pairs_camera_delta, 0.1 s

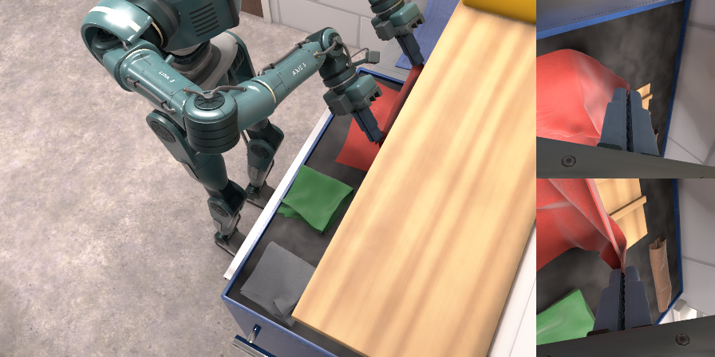R 218 -90 1058, 53 79 30, 53 -4 -85, 2. L 329 -265 1143, 54 76 35, 39 14 -91, 2. Base. Camera 1417, -12 -50 -86

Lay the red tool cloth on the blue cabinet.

R: position x=+15 y=+16 z=+4 rotation rx=-1.1 ry=+1.2 rz=+0.0 grip=-2 | L: position x=+18 y=+11 z=+6 rotation rx=-0.4 ry=+1.1 rz=-1.2 grip=+2 | base forward=+0 left=+0 turn_left=+0.0
